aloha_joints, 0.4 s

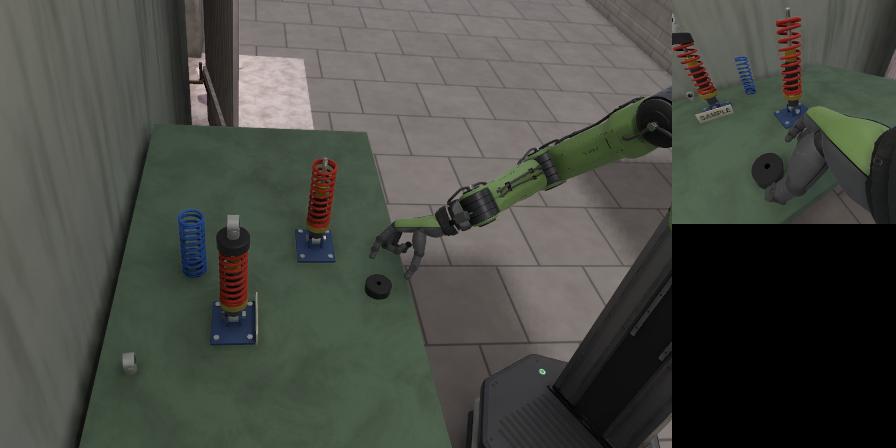R joints -11 38 115 -63 103, 487 -368 57, 58 23 -78, 37 -93 -1, 51, tips 14 2 124, 15 92 125, 6 44 74, -10 40 66. Torso joints 648. Base. Camera 1123 253 916, -46 -60 -66, -85 52 11
[-0.195, 0.656, 2.009, -1.098, 1.805, 0.53, 0.014, 0.002, 0.124, 0.015, 0.092, 0.125, 0.006, 0.044, 0.074, -0.010, 0.040, 0.066, 0.648, 0.000, 0.000, 0.000]

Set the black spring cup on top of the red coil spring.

[-0.125, 0.558, 1.858, -0.977, 1.662, 0.44, 0.015, 0.007, 0.124, 0.015, 0.088, 0.125, 0.006, 0.044, 0.075, -0.010, 0.040, 0.067, 0.648, 0.000, 0.000, 0.000]
